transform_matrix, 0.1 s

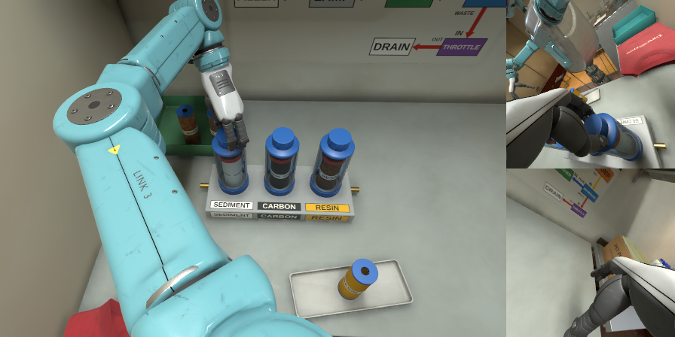R 461 -105 258, 0 0 -100, 100 0 0, 96, tips 15 -12 123, 21 106 124, 4 106 125. L 381 524 212, 1 0 -100, 45 89 0, 35, tips 19 -21 124, 22 -71 126, 5 -70 125. Base. Camera 70 256 671, 48 32 -82, 53 -85 -2
right matrix: 0.000 1.000 -0.001 0.461 1.000 0.000 -0.001 -0.105 -0.001 -0.001 -1.000 0.258; gripper: 0.096; thumb: 0.015 -0.012 0.123; index: 0.021 0.106 0.124; middle: 0.004 0.106 0.125
left matrix: -0.891 0.454 0.006 0.381 0.455 0.891 0.000 0.524 -0.006 0.003 -1.000 0.212; gripper: 0.035; thumb: 0.019 -0.021 0.124; index: 0.022 -0.071 0.126; middle: 0.005 -0.070 0.125
base: 0.000 0.000 0.000

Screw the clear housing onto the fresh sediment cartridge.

right matrix: -0.001 1.000 -0.001 0.460 1.000 0.001 0.000 -0.105 0.000 -0.001 -1.000 0.258
left matrix: -0.852 0.524 0.001 0.380 0.524 0.852 0.006 0.524 0.002 0.005 -1.000 0.213; gripper: 0.020; thumb: 0.018 -0.067 0.104; index: 0.020 -0.038 0.112; middle: 0.005 -0.056 0.120
